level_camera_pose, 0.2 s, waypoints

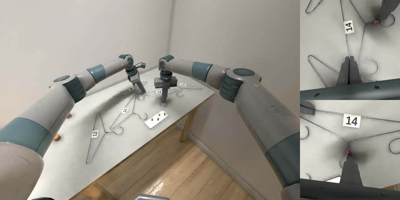R 94 569 566, 1 100 -9, 99 0 14, 0. L -45 573 667, 37 93 5, 13 0 -99, 1. Base. Camera 588, 0 71 71, 100 0 0
R523642391501600491599500514000 L489643417537593505513500401001 B500500500

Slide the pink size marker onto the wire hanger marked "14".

R522642391501600491599501515000 L489643417537593505513500401000
